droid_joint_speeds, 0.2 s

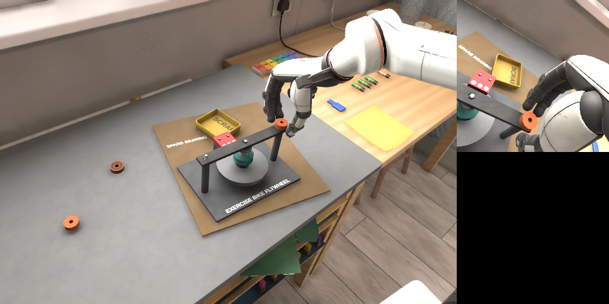R joints -5 -13 115 -18 46 -2, 573 39 142, 1 1 -100, 100 -4 1, 38, tips 21 36 176, 34 95 178, 9 96 178, -14 57 94, -30 55 85. Torso joints 291. Base. Camera 125 488 641, 59 -40 -70, -50 -86 7

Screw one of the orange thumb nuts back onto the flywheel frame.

[0.00, 0.00, 0.01, 0.00, 0.00, 0.00, 0.77, -0.001, 0.005, 0.000, 0.000, -0.017, 0.000, 0.000, -0.013, 0.000, 0.000, 0.000, 0.000, 0.000, 0.000, 0.000, 0.000, 0.000, 0.000, 0.00]
